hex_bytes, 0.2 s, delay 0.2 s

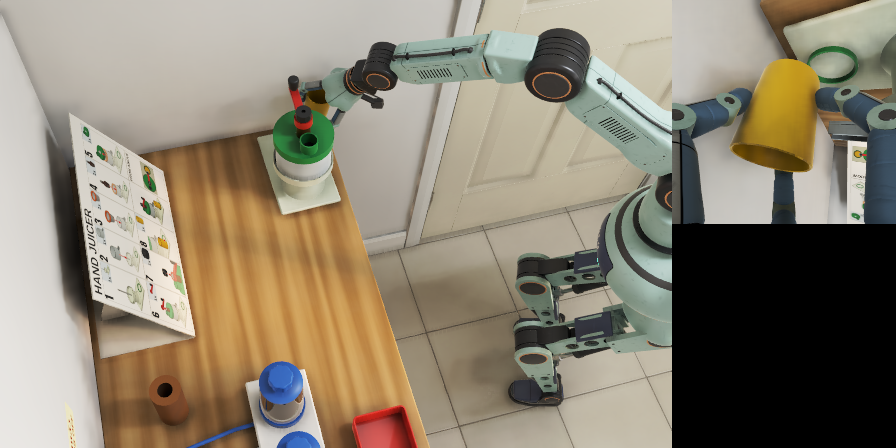R 11 1445 1165, -52 81 26, -56 -9 -82, 55, tips 0 -37 146, 32 18 146, -29 16 146. Base. Camera 1570, 3 86 51, 100 -4 0

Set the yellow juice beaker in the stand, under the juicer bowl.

8148068297F681F7E8B7F800800800800800800800800800800800800
